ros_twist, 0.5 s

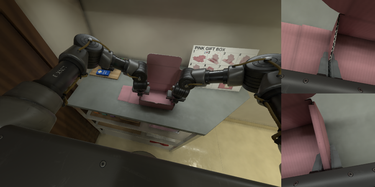R 555 -126 21, 31 0 -95, -2 -100 0, 12. L 564 97 28, 37 3 -93, -1 -100 -3, 3. Base. Head 11 54. Camera 118 16 653, 57 11 -81, 20 -98 0

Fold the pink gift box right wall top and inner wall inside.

right_twist: {linear: {x: 0.002, y: 0.002, z: 0.025}, angular: {x: 0.00, y: 0.00, z: -0.01}}
right_gripper: {position: 0.006}
left_twist: {linear: {x: 0.000, y: 0.000, z: 0.000}, angular: {x: 0.00, y: 0.00, z: 0.00}}
left_gripper: {position: 0.000}
cmd_vel: {linear: {x: 0.000, y: 0.000}, angular: {z: 0.000}}
head: {pan: 0.00, tilt: 0.00}
